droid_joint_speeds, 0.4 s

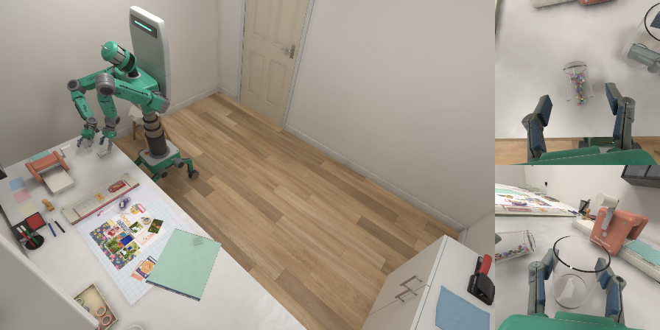R joints 74 31 69 108 -39 34 115, 534 10 809, 63 75 -17, 77 -64 0, 64. L joints 133 -5 32 131 -126 -46 153, 433 132 821, 57 9 -82, 15 -99 0, 84. Torso joints 235. Base. Camera 700 1708 2104, -52 -44 -73, -70 71 7

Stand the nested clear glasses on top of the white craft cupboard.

[-0.01, 0.00, 0.00, 0.00, -0.01, 0.00, 0.00, 0.57, -0.32, 0.06, -0.10, -0.24, -0.23, -0.06, -0.03, 0.36, 0.003, 0.000, -0.001, 0.000]
